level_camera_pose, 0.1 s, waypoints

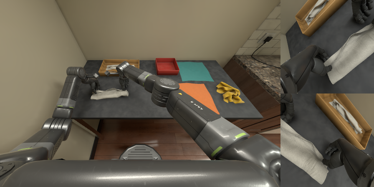R -137 573 488, 0 95 -31, -25 30 92, 19, tips 15 29 124, 21 63 126, 4 63 125, -13 63 121, -27 65 109. L -340 574 456, 0 95 -31, -9 -31 -95, 20, tips 15 -29 124, 20 -64 125, 4 -64 125, -13 -63 122, -28 -64 109. Base. Head 0 53. Camera 594, 0 80 60, 100 0 0
R466643372500595469475530592019t500500500i500500500m500500500r500500500l500500500 L415643364500595469491469405020t500500500i500500500m500500500r500500500l500500500 B500500500 E500500

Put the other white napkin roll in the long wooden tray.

R466643372500595469475530592017t500502500i500500499m500500499 L415643364500595469491469405017t500499500i500501500m500501500r500499500l500499500
